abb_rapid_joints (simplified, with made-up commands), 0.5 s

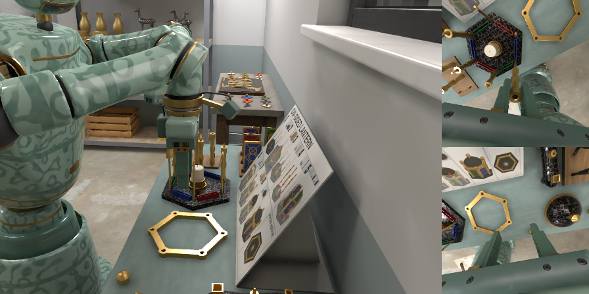R joints 113 59 -84 99 138 -125 82, 539 -333 221, 1 0 -100, 3 -100 0, 52. L joints 118 5 -90 95 137 -109 82, 454 -46 214, 0 0 -100, -68 -73 0, 17. Torso joints 184. Base. Camera 623 -908 516, -3 92 -38, 100 4 3
T_ROB_R: MoveAbsJ [112.5,59.0,-84.4,98.9,138.4,-124.6,82.2], v10, fine, tool0;
T_ROB_R: g_MoveTo 52.1;
T_ROB_L: MoveAbsJ [118.3,5.4,-90.3,95.4,137.3,-109.0,81.8], v10, fine, tool0;
T_ROB_L: g_MoveTo 17.4;
Set_torso [184.4];
Set_base [0.0,0.0,0.0];

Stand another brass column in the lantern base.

T_ROB_R: MoveAbsJ [112.8,59.0,-84.4,99.0,138.7,-124.9,82.4], v10, fine, tool0;
T_ROB_L: MoveAbsJ [107.0,5.6,-93.7,97.2,123.1,-104.1,81.1], v200, fine, tool0;
T_ROB_L: g_MoveTo 11.5;
Set_torso [183.0];
Set_base [0.2,0.0,0.0];
